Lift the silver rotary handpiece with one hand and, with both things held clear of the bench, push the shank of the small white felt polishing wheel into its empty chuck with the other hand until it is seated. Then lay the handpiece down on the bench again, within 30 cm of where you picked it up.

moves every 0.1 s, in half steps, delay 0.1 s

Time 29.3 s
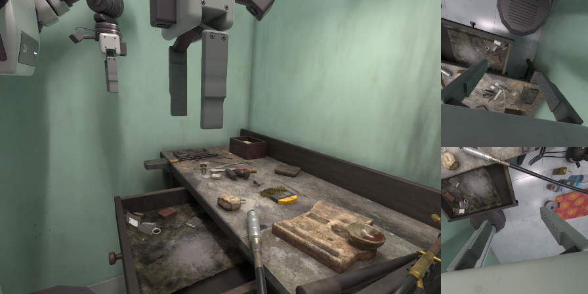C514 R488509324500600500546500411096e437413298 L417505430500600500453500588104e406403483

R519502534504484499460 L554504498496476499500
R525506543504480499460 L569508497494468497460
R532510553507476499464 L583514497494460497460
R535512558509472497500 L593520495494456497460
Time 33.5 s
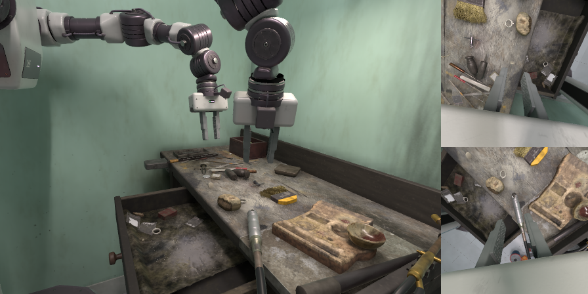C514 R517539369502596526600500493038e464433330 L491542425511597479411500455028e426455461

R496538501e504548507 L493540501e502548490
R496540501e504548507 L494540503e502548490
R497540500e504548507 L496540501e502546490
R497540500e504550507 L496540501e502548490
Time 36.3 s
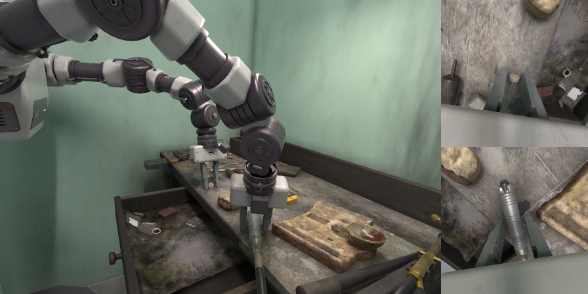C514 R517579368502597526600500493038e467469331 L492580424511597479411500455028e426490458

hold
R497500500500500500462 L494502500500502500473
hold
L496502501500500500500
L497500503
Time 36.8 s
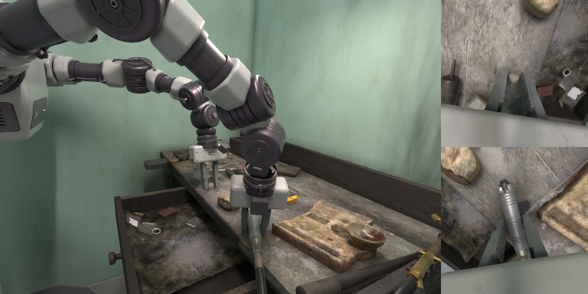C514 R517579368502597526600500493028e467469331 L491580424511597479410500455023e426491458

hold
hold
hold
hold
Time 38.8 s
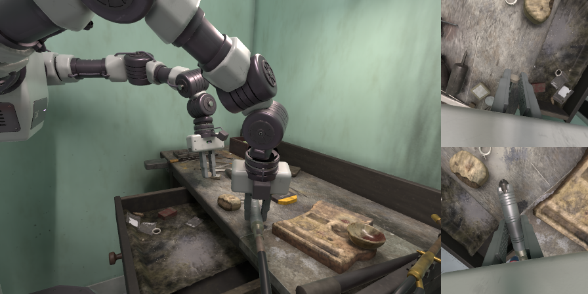C514 R518570369502596526600500493025e465464330 L490570425514597478416500446016e425485466

R493452507 L497456503486450494500
R490452513 L501460501482442496500
R488456520499500499500 L509470497477434494500
R486462522 L514480495473428493500
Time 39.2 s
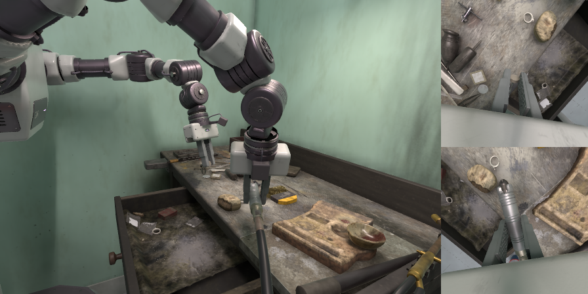C514 R517561371502596526600500493025e462458329 L491561425526593476441496419016e423483477

R483472525 L521488493469426494500
R484482527497500497500 L526492492463428494500
R484490530 L528494492460430494500
R483494531 L528494492460430494500
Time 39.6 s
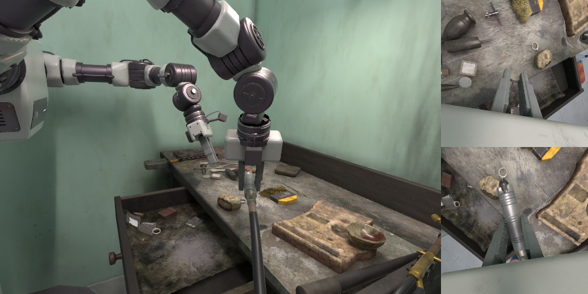C514 R514557376504597526600498493025e461454330 L496559424544586474488476404016e421490484

R483494531499500499500 L528494492456432495500
R483496528 L527494490452434494500
R483496528500500497500 L527492490449436494500
R481496529 L527492493448440495500
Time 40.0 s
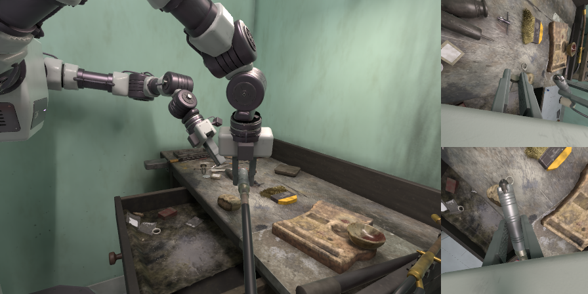C514 R511556382504597526600497493025e461453332 L502558422560576473531447421016e419501487

R481496529 L527492493446444494500
R483496528499500499500 L527492493446448494500
R484496527 L524492493452456494500
R486496525500500497500 L520492495456464495500
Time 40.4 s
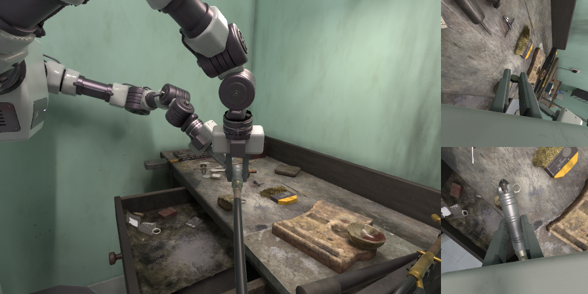C514 R508556388506596526600496493025e461452334 L508557420573563473552423462016e416514488

R488496520 L516494496465472495500
R490496515 L511494497472478497500
R493496510 L506496497482486498500
R494496506 L503496497487492498500
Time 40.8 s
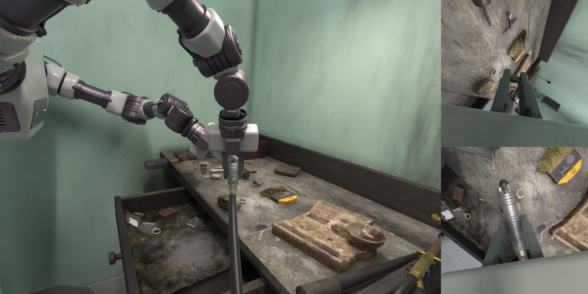C514 R506556391506596526600495493025e462452336 L512556419579555473555417492016e413523487

hold
hold
R497494503
hold
hold
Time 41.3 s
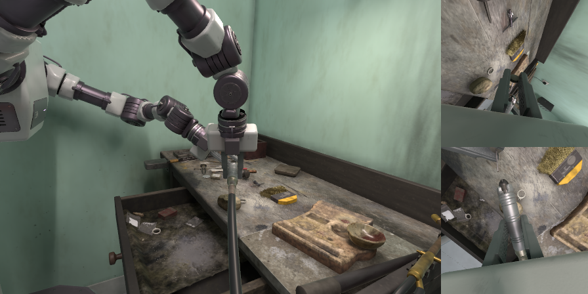C514 R506556392506596526600495493025e462452336 L512556419580553473555416496016e412525487

hold
hold
L500496500
hold
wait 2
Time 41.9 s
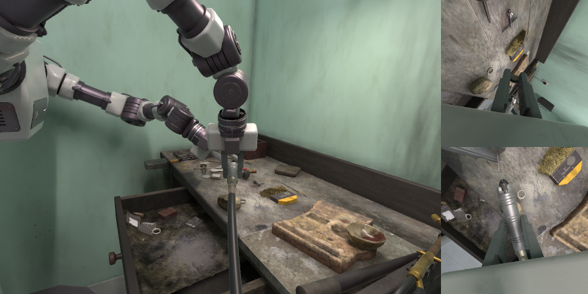C514 R506556392506596526600495493025e462452336 L513556419580554473555416496016e412525487

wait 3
L497494494
L497490489
L499488487
L499490487
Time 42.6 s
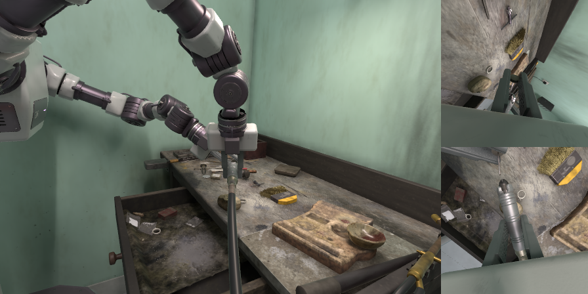C514 R506556392506596526600495493025e462452336 L513555417580554473555416496016e413524486

L497492491
L497494494
L496496496
L496498496
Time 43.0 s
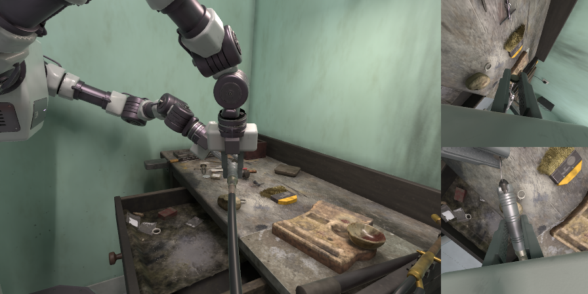C514 R506556392506596526600495493025e462452336 L513554416580554473555416496016e414524484

L499500496
hold
R497496503 L500500497
L500500500
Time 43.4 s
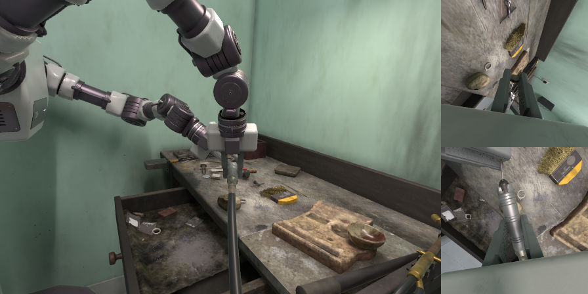C514 R506556392506596526600495493025e462452336 L513555415580554473555416496016e414524484

L500500500
L501500501500498500500
L499498501504492499500
L494496503507486499500
L493494501510484499500
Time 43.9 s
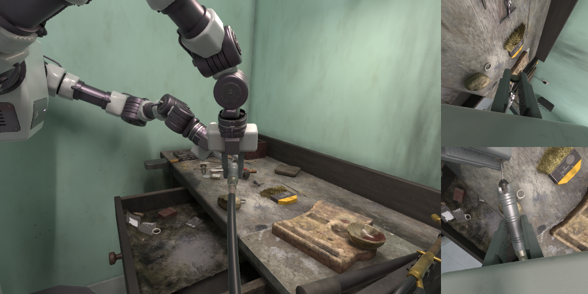C514 R506556392507597525600495492025e462452336 L514555415580554474555416496016e414524483

L491494503511484500500
L490494501513482499500
L491492503510482499500
L493494501507488499500
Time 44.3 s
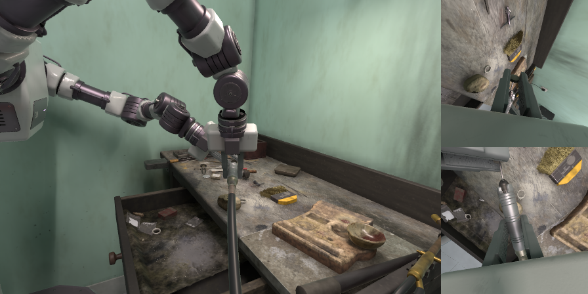C514 R506556392506596526600495493025e462452336 L512554415583555488555416496016e416524479

hold
hold
hold
R497496503 L496496499
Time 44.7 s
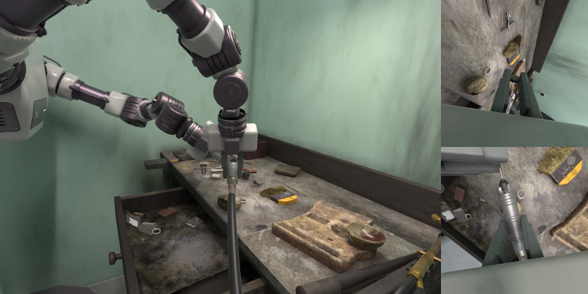C514 R506556392506596526600495493025e462452336 L512554415584555494554416496016e417524476

R499496504 L496496496500502500500
R497496508501500499500 L496498490497504500500
R498496513 L496498484
R498494518504500499500 L493496479497506500500
R498494521 L493494473e506492492
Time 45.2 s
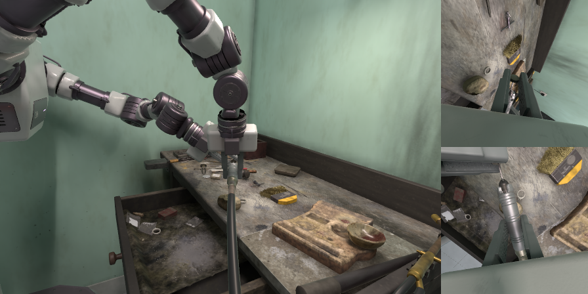C514 R506557392507596525600495493025e462452336 L512554415583555494555416497016e417524476

R498492524 L492494469496508499500
hold
R498492527 L490494467494508500500
hold
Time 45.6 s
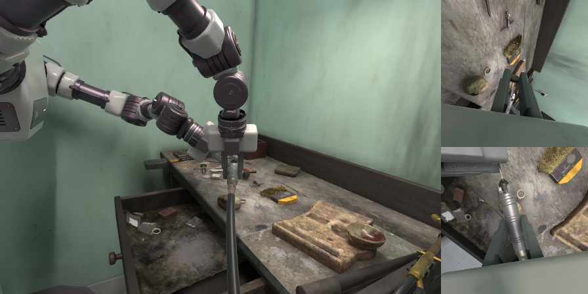C514 R506557392507597525600495492025e462452337 L512554415584555494554416496016e417523476

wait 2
R497492523 L492492472
R497492520 L492492474496506499500
R497492517 L492492480
R497492511 L493494487497504500500
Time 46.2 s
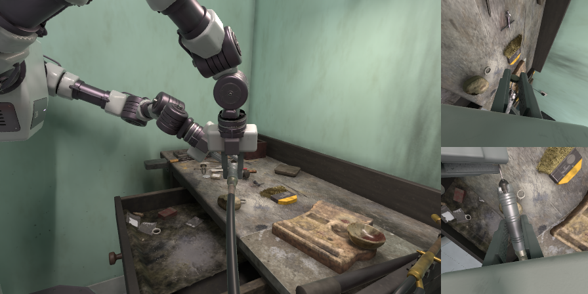C514 R506557392507596525600495492025e462452336 L512554415583555493555416496016e417523476

R496494507501498499500 L494494494497502500500
R497494503 L494496500499500499500
R497496500500498500500 L496496504
R497496497 L497496506500500500500
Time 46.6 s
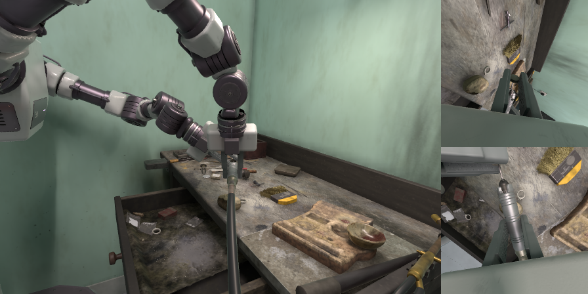C514 R506556392507596526600495493025e462452336 L512554415584554493554416497016e417523476

L498498507
hold
hold
L497498508500500500520
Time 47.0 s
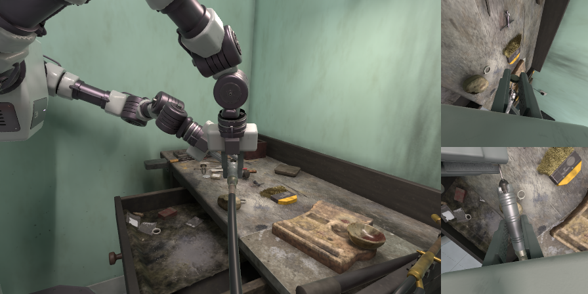C514 R506556392507596526600495493025e462452336 L512553415584554493554416496016e417523477

hold
hold
hold
hold
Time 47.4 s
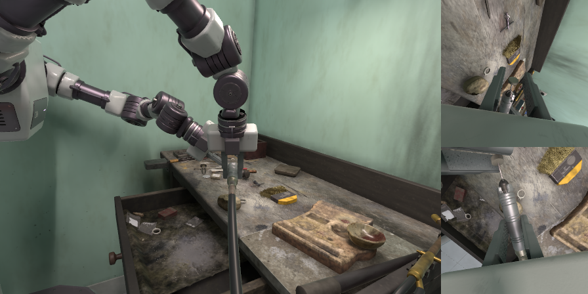C514 R506556392506596526600495494025e462452336 L512554416584555493554416496036e416523477

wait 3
R500496494 L490490510
R504496484 L481480518500500500540
R513496465499500501500 L470468535500500500540
R525498445499500504500 L460458545500500500540
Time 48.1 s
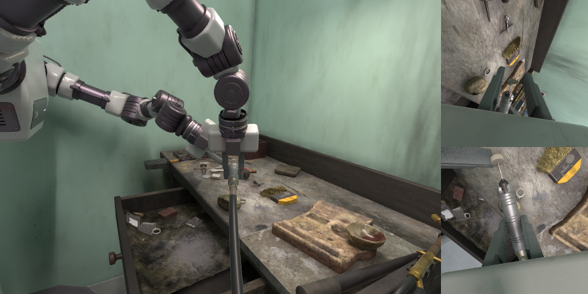C514 R507556390506596526600495493025e461452335 L510552418583555493554416496036e416523479

R531508431 L456454552500498500540
R535520427499500504500 L456454552500500500540
R532542430499500504500 L463458545500500500540
R528560440 L471468536500500500536
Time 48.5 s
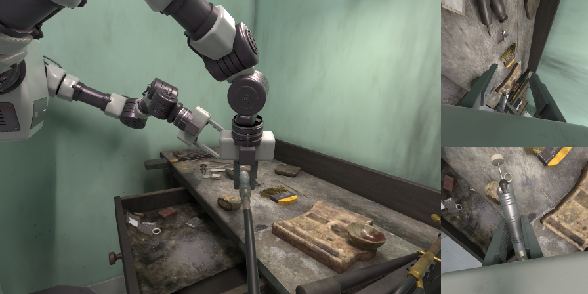C514 R513558377503596526600498494025e462455331 L502543427584554493554416497068e412526485

R516570462499500501500 L483482520
R506568480
R500554494 L494496500
R497536500
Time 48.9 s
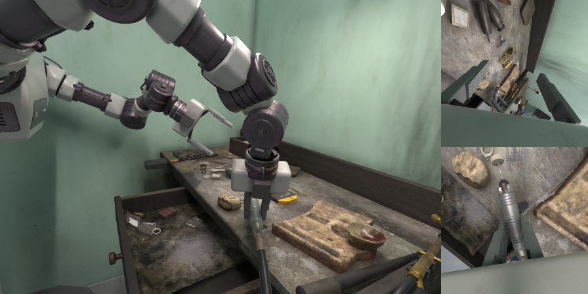C514 R517573368501597526600500494025e465465331 L499539432584554493554416497103e411527487

R496518501
R496508501
hold
R497500500
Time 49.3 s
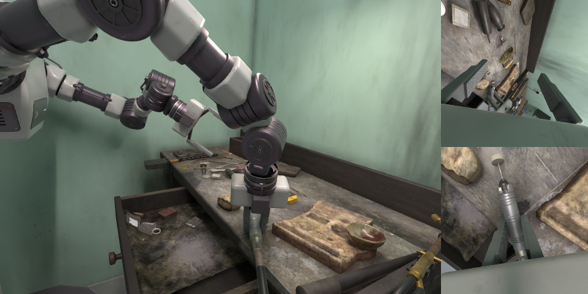C514 R517579368502597526600500494025e467469331 L499539432584554493554416497104e411527486

hold
hold
hold
R496496501500500500513
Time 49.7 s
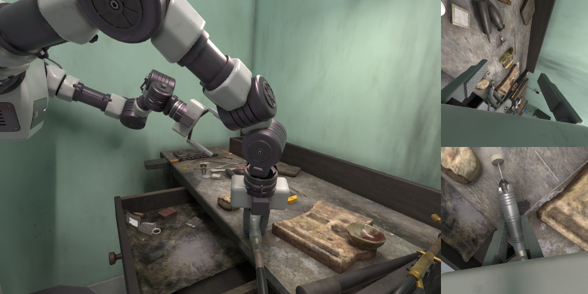C514 R517579368501597526600500494025e467470331 L499539432584554493554416497104e411527486

L496496501
R497498500
hold
R497488500
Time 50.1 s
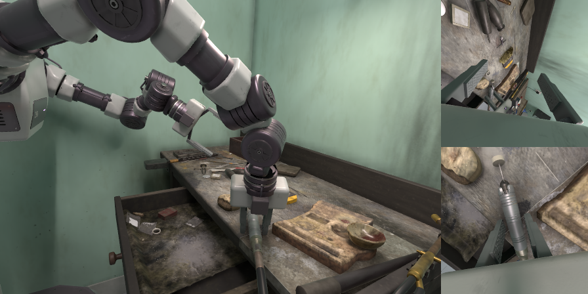C514 R517579368501597526600500494038e467469331 L499539432584554493554416497104e411527486

R497472500
R499448499
R497426494
R496420490500500500540
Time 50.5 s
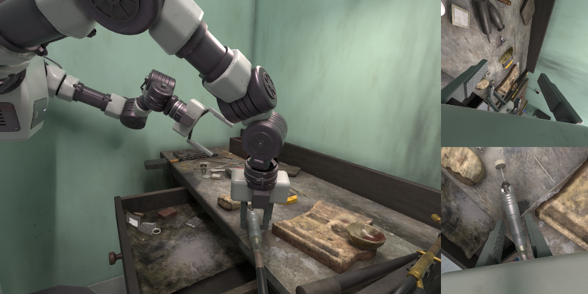C514 R517574368501597526600500494038e466466331 L499539432584554493554416496104e411527486

R495430483500500500540
R496446479500500500540
R496458482500500500540
R496472487500500500540
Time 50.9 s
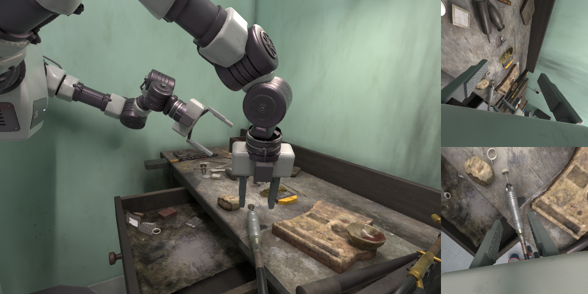C514 R517560365502596526600500494054e461458327 L499539432584554493554416497104e411527486

R496486496499500501540
R497496500499500501532
hold
hold
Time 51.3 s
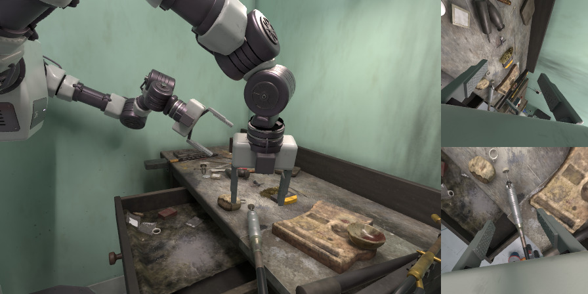C514 R517556363501597526600500494090e460456327 L499539432584554493554416497104e411527486

hold
hold
hold
hold
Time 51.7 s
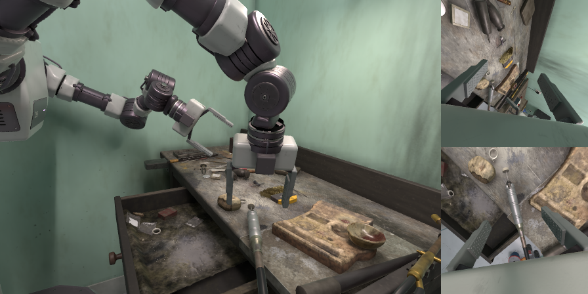C514 R517557363501597526600501494104e460456327 L499539432584554493554416496104e411527486

hold
hold
hold
hold
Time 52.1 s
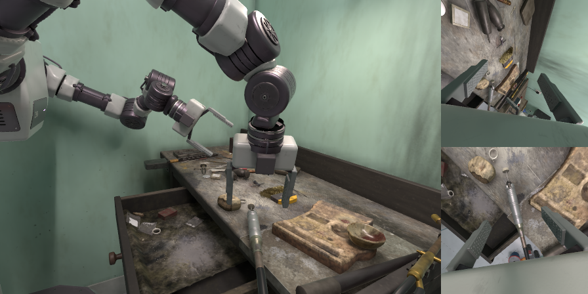C514 R517557363501597526600501494104e460456327 L499539432584554493554416497104e411527486

hold
hold
hold
hold
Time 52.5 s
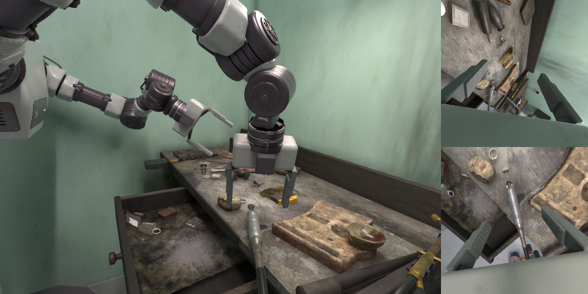C514 R517557363501597526600501494104e460456327 L499539432584554493554416497104e411527486

done
